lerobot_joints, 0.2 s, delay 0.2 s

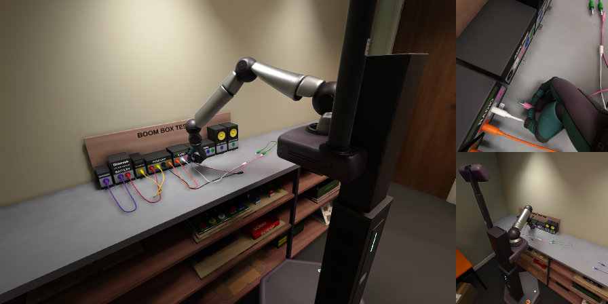R joints -15 74 24 67 121 -46 -15, 647 256 35, 34 44 -83, 0 -88 -47, 0, tips 18 37 106, 19 56 109, 7 45 63, -10 43 56, -23 42 51. Torso joints 807. Base. Camera -310 692 515, 75 -53 -38, -59 -81 -3
{"j1.pos": -14.6, "j2.pos": 73.7, "j3.pos": 24.2, "j4.pos": 66.6, "j5.pos": 120.6, "j6.pos": -46.0, "j7.pos": -14.6, "grip.pos": 0, "thumb_x.pos": 18.2, "thumb_y.pos": 36.7, "thumb_z.pos": 105.8, "index_x.pos": 18.7, "index_y.pos": 55.6, "index_z.pos": 108.6, "middle_x.pos": 6.5, "middle_y.pos": 45.3, "middle_z.pos": 62.6, "ring_x.pos": -10.3, "ring_y.pos": 43.5, "ring_z.pos": 55.9, "little_x.pos": -22.5, "little_y.pos": 41.6, "little_z.pos": 50.8, "t1.pos": 806.5, "forward.pos": 0.0, "left.pos": 0.0, "turn_left.pos": 0.0}

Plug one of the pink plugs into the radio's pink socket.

{"j1.pos": -14.7, "j2.pos": 75.1, "j3.pos": 24.3, "j4.pos": 64.6, "j5.pos": 120.5, "j6.pos": -46.1, "j7.pos": -15.2, "grip.pos": 0, "thumb_x.pos": 20.3, "thumb_y.pos": 51.8, "thumb_z.pos": 97.0, "index_x.pos": 22.5, "index_y.pos": 38.6, "index_z.pos": 95.6, "middle_x.pos": 6.5, "middle_y.pos": 46.3, "middle_z.pos": 60.6, "ring_x.pos": -10.3, "ring_y.pos": 44.5, "ring_z.pos": 53.9, "little_x.pos": -22.5, "little_y.pos": 42.6, "little_z.pos": 48.8, "t1.pos": 806.5, "forward.pos": 0.0, "left.pos": 0.0, "turn_left.pos": 0.0}
